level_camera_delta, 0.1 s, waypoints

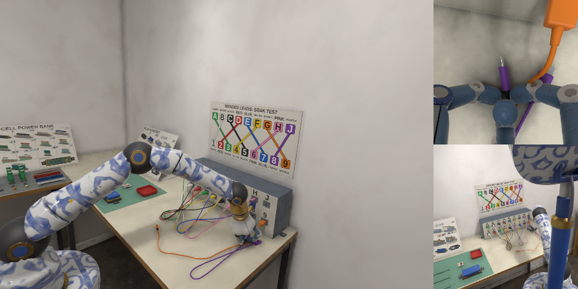R 142 563 749, 23 93 28, 44 16 -88, 17, tips 0 -15 132, 13 6 132, 18 -10 96. Base. Camera 561, 1 24 97, 100 -6 0

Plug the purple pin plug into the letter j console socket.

R500500500500500501501t500500501i500501500m500500500 B500500500
